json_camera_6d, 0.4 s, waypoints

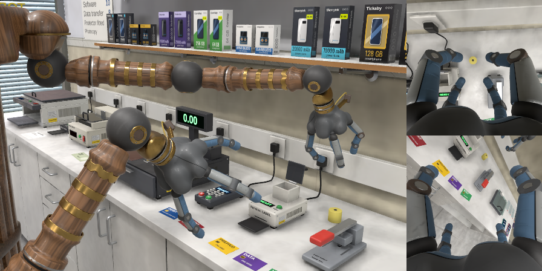R 31 120 937, 60 46 65, 70 9 -71, 195, tips 0 -110 179, 109 0 179, 0 109 179, -109 0 179. L 431 58 1308, 37 78 51, 93 -27 -26, 78, tips 0 49 179, 49 0 179, 0 -48 179, -48 0 179. Camera 1531, 0 -96 -26
{"right": {"position": [0.031, 0.120, 0.937], "rotation": [0.387, -0.881, 0.272, 0.699, 0.088, -0.710], "gripper": 0.195, "thumb": [0.000, -0.110, 0.179], "index": [0.109, 0.000, 0.179], "middle": [0.000, 0.109, 0.179], "ring": [-0.109, 0.000, 0.179]}, "left": {"position": [0.431, 0.058, 1.308], "rotation": [0.061, -0.570, 0.819, 0.927, -0.271, -0.257], "gripper": 0.078, "thumb": [0.000, 0.049, 0.179], "index": [0.049, 0.000, 0.179], "middle": [0.000, -0.048, 0.179], "ring": [-0.048, 0.000, 0.179]}}

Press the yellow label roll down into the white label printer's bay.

{"right": {"position": [0.031, 0.215, 0.963], "rotation": [0.386, -0.881, 0.273, 0.699, 0.087, -0.710], "gripper": 0.195, "thumb": [0.000, -0.110, 0.179], "index": [0.109, 0.000, 0.179], "middle": [0.000, 0.109, 0.179], "ring": [-0.109, 0.000, 0.179]}, "left": {"position": [0.429, 0.154, 1.335], "rotation": [0.061, -0.570, 0.820, 0.928, -0.271, -0.257], "gripper": 0.078, "thumb": [0.000, 0.049, 0.179], "index": [0.049, 0.000, 0.179], "middle": [0.000, -0.048, 0.179], "ring": [-0.048, 0.000, 0.179]}}
